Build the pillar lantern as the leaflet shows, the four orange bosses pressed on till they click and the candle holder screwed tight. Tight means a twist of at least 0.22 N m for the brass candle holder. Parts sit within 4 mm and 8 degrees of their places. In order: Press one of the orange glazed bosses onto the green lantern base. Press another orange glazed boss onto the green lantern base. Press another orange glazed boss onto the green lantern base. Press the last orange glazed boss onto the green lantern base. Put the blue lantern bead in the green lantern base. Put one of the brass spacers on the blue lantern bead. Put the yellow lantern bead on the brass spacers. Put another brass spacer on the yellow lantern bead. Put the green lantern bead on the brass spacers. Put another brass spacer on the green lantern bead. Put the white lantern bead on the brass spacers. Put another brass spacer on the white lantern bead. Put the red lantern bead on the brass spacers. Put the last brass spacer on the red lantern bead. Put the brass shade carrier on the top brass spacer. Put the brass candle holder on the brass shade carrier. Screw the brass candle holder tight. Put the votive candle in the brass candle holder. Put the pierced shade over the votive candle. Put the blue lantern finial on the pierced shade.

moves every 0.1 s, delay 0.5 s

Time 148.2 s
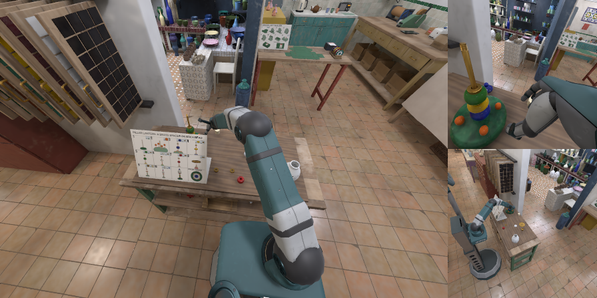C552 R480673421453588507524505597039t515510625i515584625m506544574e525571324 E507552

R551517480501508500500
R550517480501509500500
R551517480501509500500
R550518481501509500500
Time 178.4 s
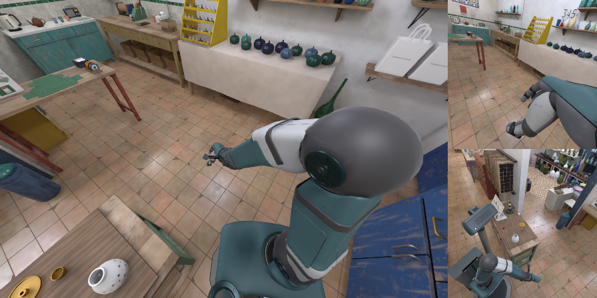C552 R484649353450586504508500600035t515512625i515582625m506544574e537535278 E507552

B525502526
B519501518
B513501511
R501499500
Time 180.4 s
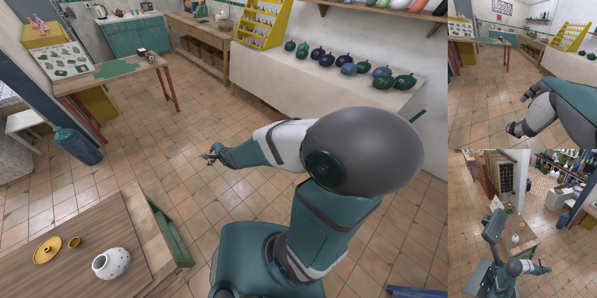C552 R485649353450587504508500600035t515512625i515582625m506544574e537535275 E507552

B516500509
B520500511
B524500513
B528500516
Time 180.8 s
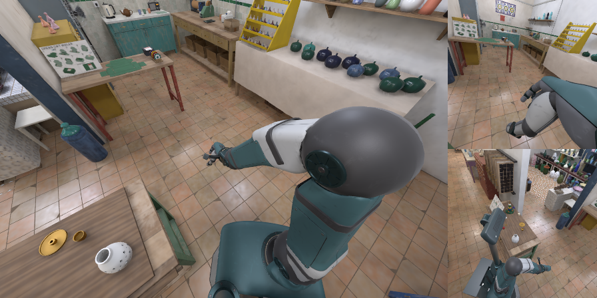C552 R485649353450587505508500600035t515512625i515582625m506544574e537535276 E507552

B532500519
B535500522
B539500525
R499500500 B543501529
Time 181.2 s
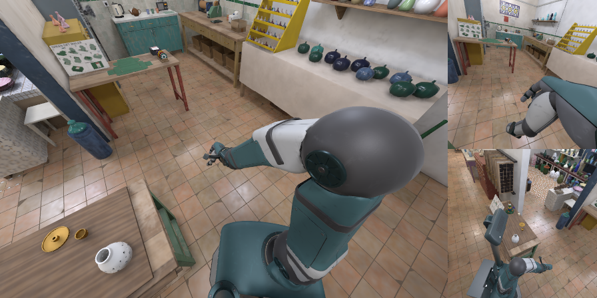C552 R485649353450587505508500600035t515512625i515582625m506544574e537535276 E507552

B546501532
B549501534
B552501537
B555501540
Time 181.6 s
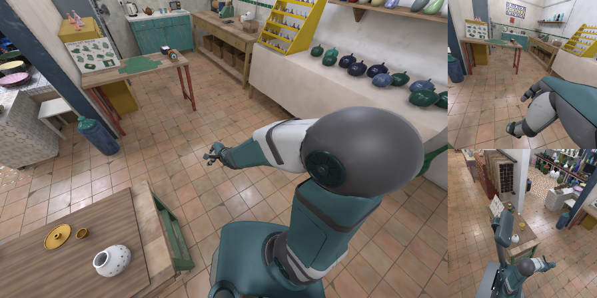C552 R485649353450587504508500600035t515512625i515582625m506544574e537535276 E507552

B558502542
B561502546
B563502547
B565502548
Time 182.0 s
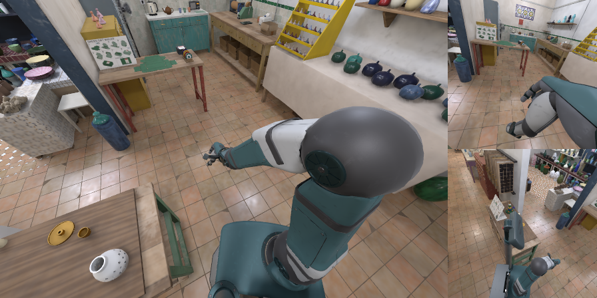C552 R485649353450586504508500600035t515512625i515582625m506544574e537535279 E507552

B567503550
B569503552
B570503552
B572504553
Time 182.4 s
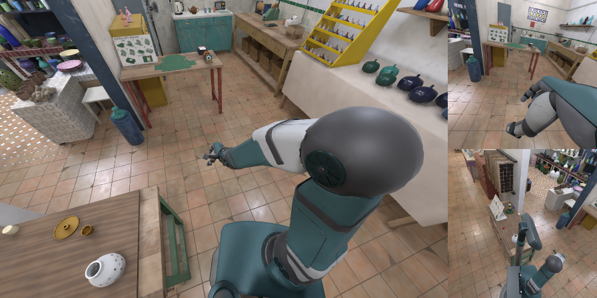C552 R485649353450586504508500600035t515512625i515582625m506544574e537535276 E507552

B574504555
B574504553
B575504554
B575504554
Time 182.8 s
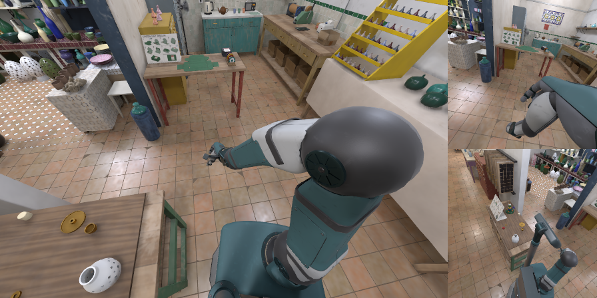C552 R485649353450586504508500600035t515512625i515582625m506544574e537535279 E507552

B575504555
B576504555
R499500499 B576504555
B575504555
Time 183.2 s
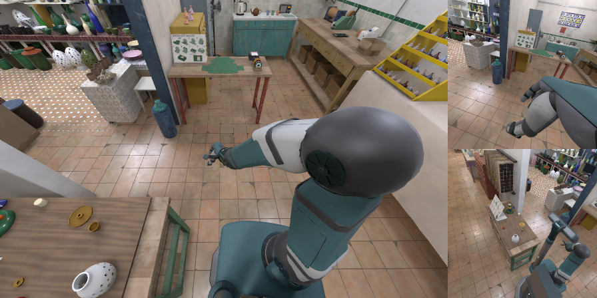C552 R485649353450586504508500600035t515512625i515582625m506544574e537535275 E507552

B575504555
B573504553
B572504552
B572504551
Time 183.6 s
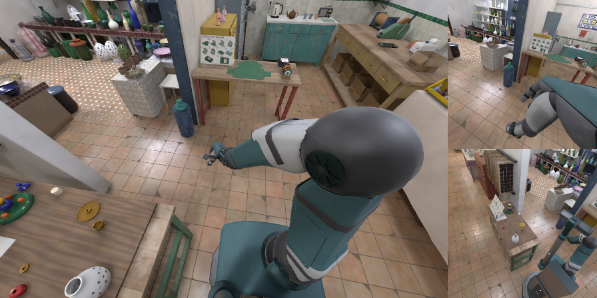C552 R485649353450586504508500600035t515512625i515582625m506544574e537535276 E507552

B570504550
B567504549
B566504547
R500500500 B564503544
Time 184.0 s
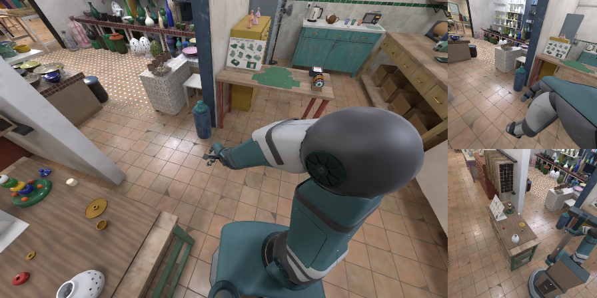C552 R485649353450586504508500600035t515512625i515582625m506544574e537535275 E507552

B562503541
B559503541
B556503539
B553502536
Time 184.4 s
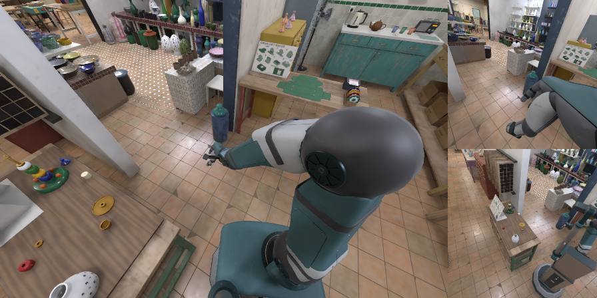C552 R485649353450586504508500600035t515512625i515582625m506544574e537535275 E507552

B551502533
B548502531
B544501529
B541501526
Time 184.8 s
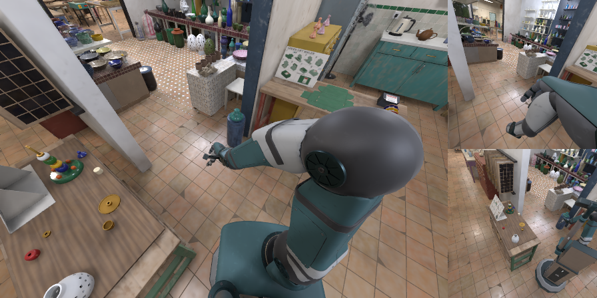C552 R485649353450586504508500600035t515512625i515582625m506544574e537535275 E507552

B537501525
B533501522
B529500518
R501499500 B526500515
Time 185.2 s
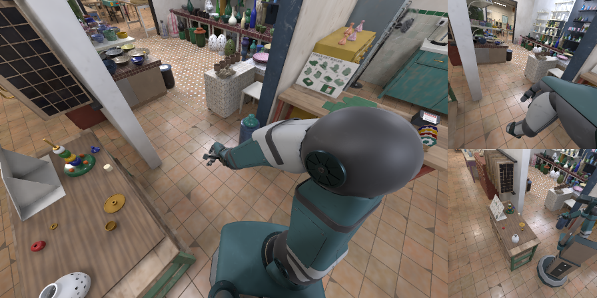C552 R485649353450586504508500600035t515512625i515582625m506544574e537535275 E507552

B522500513
B518500512
R500500499 B514500510
B510500508
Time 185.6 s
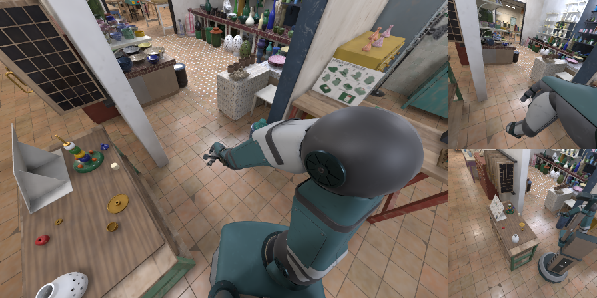C552 R485649353450586504508500600035t515512625i515582625m506544574e537535275 E507552

B506500505
hold
hold
B500500500
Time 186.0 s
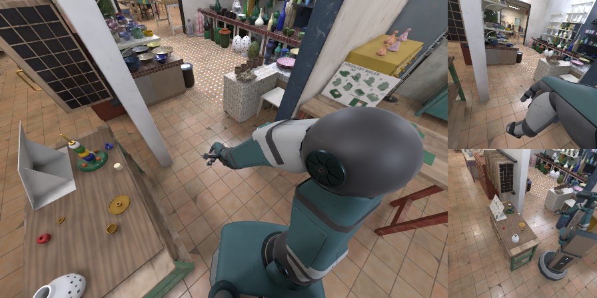C552 R485649353450587504508500600035t515512625i515582625m506544574e537535275 E507552

B502500502
B506500509
B512500518
B518500525
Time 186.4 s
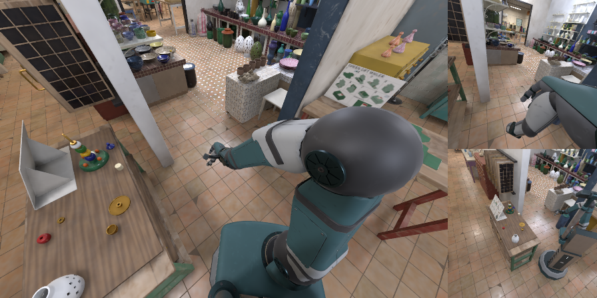C552 R485649353450587504508500600035t515512625i515582625m506544574e537535275 E507552

B524501531
B529501538
R499500500 B534501544
B539502551
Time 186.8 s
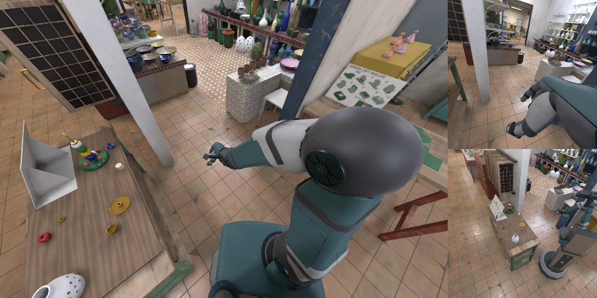C552 R485649353450587505508500600035t515512625i515582625m506544574e537535276 E507552

B543502559
B546502563
R499500500 B550503569
B553504575
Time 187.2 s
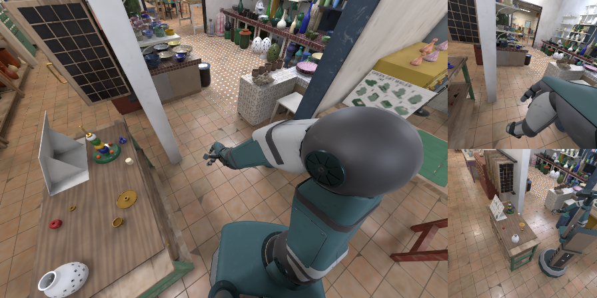C552 R485649353450587505508500600035t515512625i515582625m506544574e537535278 E507552

B555504577
B557504578
B558504580
B560505583
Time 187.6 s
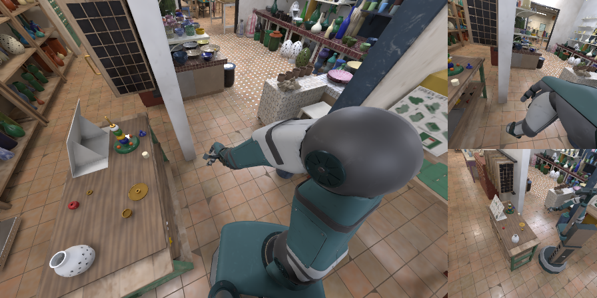C552 R485649353450586504508500600035t515512625i515582625m506544574e537535276 E507552

B560505583
R499500499 B559505581
B558505579
B556505577
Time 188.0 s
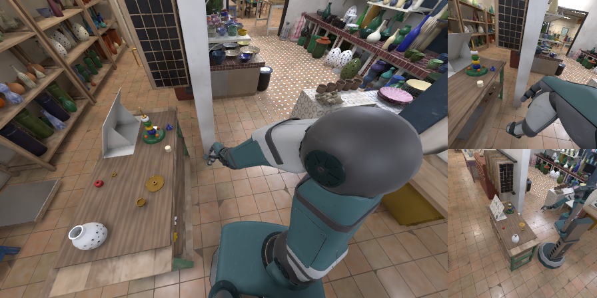C552 R485649353450586504508500600035t515512625i515582625m506544574e537535276 E507552

B554504574
R500500500 B551504570
B548504566
B545503561
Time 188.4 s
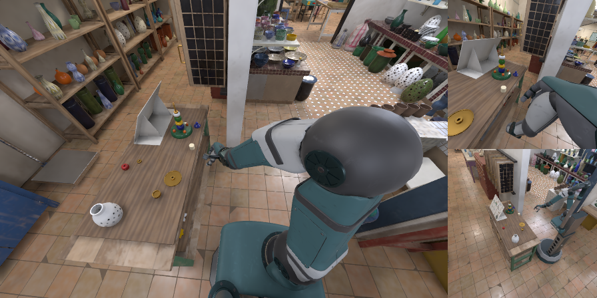C552 R484649353450586504508500600035t515512625i515582625m506544574e537535275 E507552

B541503554
B536503548
B531502540
B525502531
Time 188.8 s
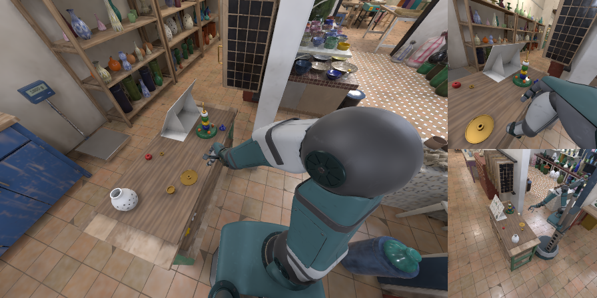C552 R484649353450586504508500600035t515512625i515582625m506544574e536535278 E507552

R501500500 B520501525
B515501517
R501500500 B509501511
hold
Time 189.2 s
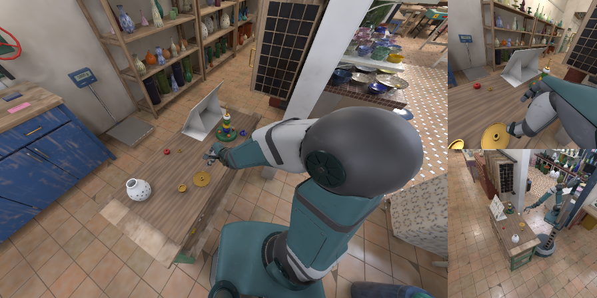C552 R485649353450586504508500600035t515512625i515582625m506544574e537535275 E507552

hold
R500499499
hold
hold
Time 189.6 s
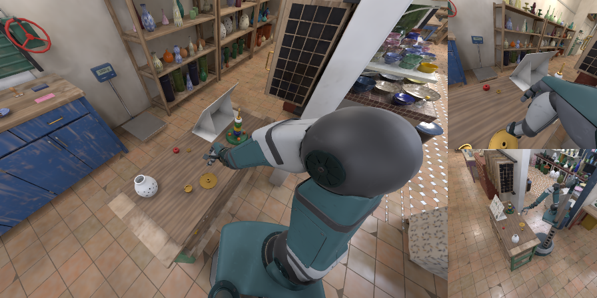C552 R485649353450587504508500600035t515512625i515582625m506544574e537535275 E507552

hold
hold
hold
hold
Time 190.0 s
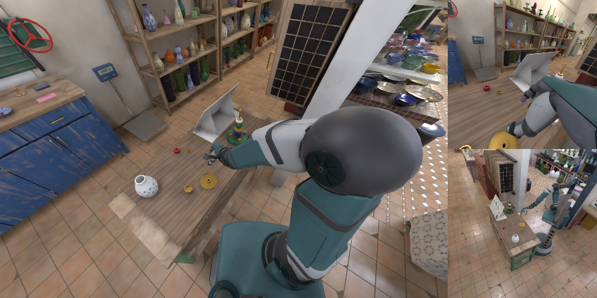C552 R485649353450587504508500600035t515512625i515582625m506544574e537535276 E507552

R503494502500501500500 B500500500
R504488507500502500500
R499488520500502500500
R492493533
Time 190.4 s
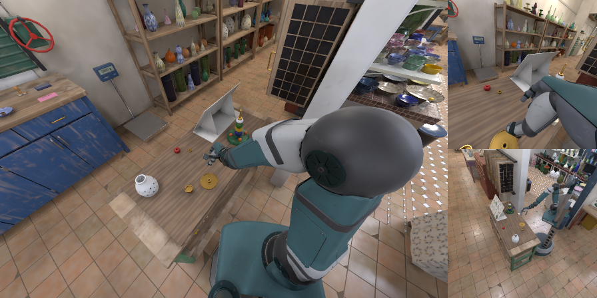C552 R485649353450587504508500600035t515512625i515582625m506544574e537535276 E507552

R482505541
R473516541500499500500
R468524538500498500500
R466529534500497500500
